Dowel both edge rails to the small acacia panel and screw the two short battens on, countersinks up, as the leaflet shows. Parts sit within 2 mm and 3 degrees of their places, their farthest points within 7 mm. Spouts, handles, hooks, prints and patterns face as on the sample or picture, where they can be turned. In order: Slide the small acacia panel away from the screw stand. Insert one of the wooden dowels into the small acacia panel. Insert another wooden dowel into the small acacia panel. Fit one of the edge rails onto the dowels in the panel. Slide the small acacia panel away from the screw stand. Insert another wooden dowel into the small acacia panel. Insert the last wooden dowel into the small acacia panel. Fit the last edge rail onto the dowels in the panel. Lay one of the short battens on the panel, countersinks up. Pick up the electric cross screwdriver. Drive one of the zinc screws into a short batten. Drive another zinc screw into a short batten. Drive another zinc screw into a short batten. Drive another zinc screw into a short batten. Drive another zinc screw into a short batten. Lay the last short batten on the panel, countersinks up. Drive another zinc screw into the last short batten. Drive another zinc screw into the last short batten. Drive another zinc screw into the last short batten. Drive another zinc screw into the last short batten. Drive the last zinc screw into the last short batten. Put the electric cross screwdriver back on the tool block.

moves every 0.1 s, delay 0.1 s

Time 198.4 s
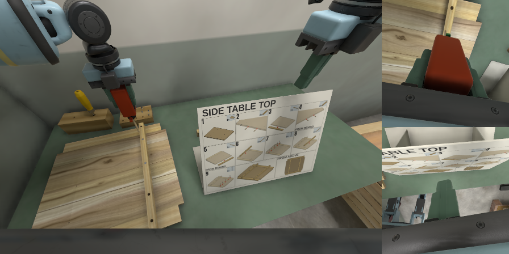C550 R562546319500600500594500534000e620514274 L448573339500600500597500525042e392515286 E500550

L469497545
L469496545
L471496542
L474496540
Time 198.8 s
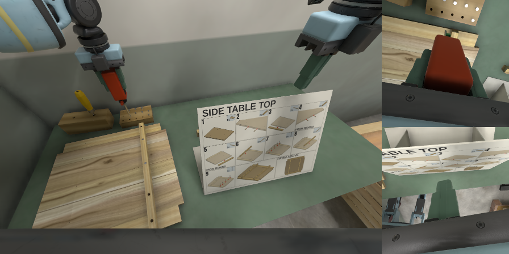C550 R562546319500600500594500534000e620514274 L435571359500600499597500526042e398518290 E500550

L478504532
L484514523
L491514513
hold
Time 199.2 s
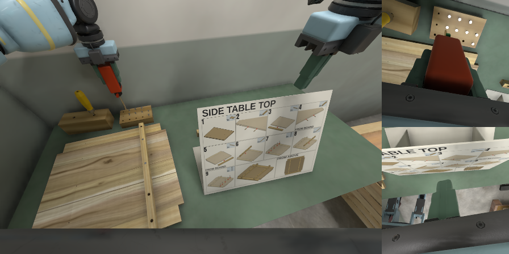C550 R562546319500600500594500534000e620514274 L427575371500600500597500526042e407523296 E500550

hold
hold
hold
L503506500500500499500
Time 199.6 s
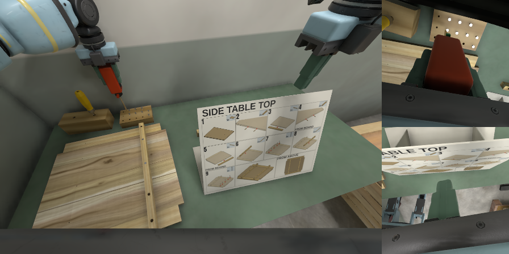C550 R562546319500600500594500534000e620514274 L427575372499600500597501525042e408524297 E500550

L505512499
L504511498e498501500
L501507499
L500506500
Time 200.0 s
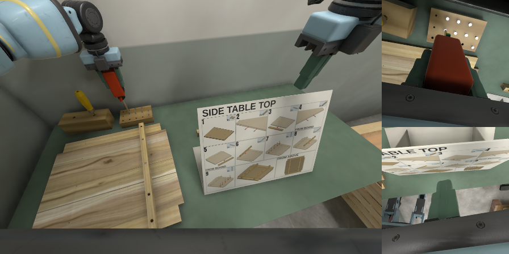C550 R562546319500600500594500534000e620514274 L428579371500600500597500525042e408525296 E500550

L500507500
L501506500
L500504500
L500492500
